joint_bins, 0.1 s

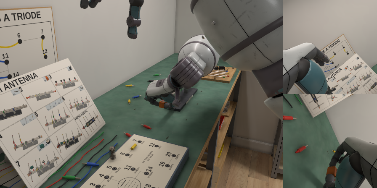R joints 89 -3 -98 86 28 -114 76, 642 171 74, 4 -57 -82, 100 -3 7, 10, tips 25 36 133, 27 77 135, 9 56 79. L joints 34 58 28 114 69 -78 1, 625 547 453, 42 -7 -91, -89 16 -42, 119, tips 21 14 152, 30 -130 154, 6 -130 154. Torso joints 508. Base. Camera 285 1056 498, 42 -83 -37, -89 -46 0

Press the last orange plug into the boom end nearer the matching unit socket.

128 129 128 129 128 129 127 25 128 128 128 128 129 128 128 128 128 128 128 128 128 128 128 128 255 128 128 128 128 128 128 128 128 128 128 128 128 128
